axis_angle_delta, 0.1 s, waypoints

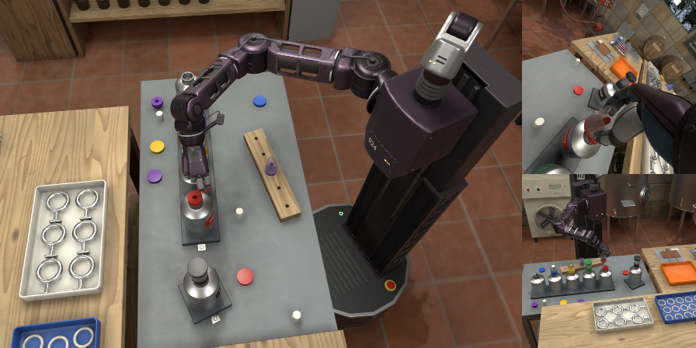R 542 -177 262, -1 0 -100, 30 95 0, 34, tips 13 12 104, 20 58 105, 5 59 105, -8 34 48, -18 33 44. Base. Camera 715 400 1250, -27 -45 -85, -88 47 4

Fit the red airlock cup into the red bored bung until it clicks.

position: 3.1 -0.1 0.4; rotation: -0.12 -0.07 -0.99 3.2; gripper: 2.0; thumb: 0.1 1.5 -0.2; index: -0.1 -0.7 -0.2; middle: 0.0 -0.7 -0.2; ring: 0.0 0.0 0.1; little: 0.0 0.1 -0.1
base: 0.0 0.0 0.0
